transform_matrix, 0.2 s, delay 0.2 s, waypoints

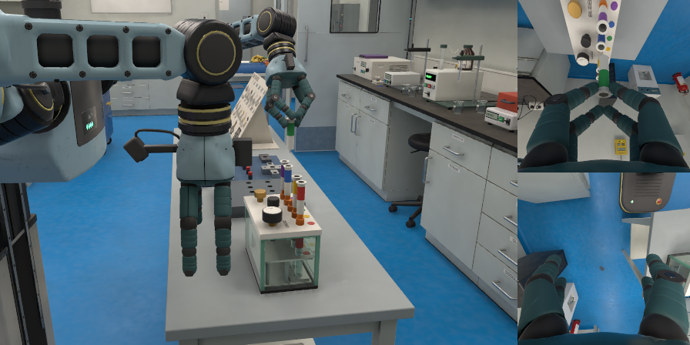R 350 -383 279, 0 0 -100, 0 100 0, 112, tips 19 -66 131, 19 66 131, -19 66 131, -19 -66 131. L 511 57 331, 11 -57 -81, 98 19 0, 10, tips 19 13 130, 19 -13 130, -19 -7 128, -19 7 128. Base. Camera 375 -918 540, 6 95 -32, 100 -7 0
right matrix: -1.000 0.001 -0.002 0.350 0.001 1.000 0.000 -0.383 0.002 0.000 -1.000 0.279; gripper: 0.112; thumb: 0.019 -0.066 0.131; index: 0.019 0.066 0.131; middle: -0.019 0.066 0.131; ring: -0.019 -0.066 0.131
left matrix: -0.155 0.982 0.111 0.511 0.798 0.191 -0.572 0.057 -0.583 0.000 -0.812 0.331; gripper: 0.010; thumb: 0.019 0.013 0.130; index: 0.019 -0.013 0.130; middle: -0.019 -0.007 0.128; ring: -0.019 0.007 0.128
base: 0.000 0.000 0.000

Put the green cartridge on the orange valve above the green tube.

right matrix: -1.000 0.000 -0.001 0.349 0.000 1.000 0.001 -0.383 0.001 0.001 -1.000 0.279
left matrix: -0.129 0.987 0.097 0.510 0.797 0.161 -0.582 0.014 -0.590 0.003 -0.807 0.278; gripper: 0.000; thumb: 0.019 0.007 0.129; index: 0.019 -0.005 0.127; middle: -0.019 -0.005 0.127; ring: -0.019 0.004 0.127
base: 0.000 -0.001 0.000
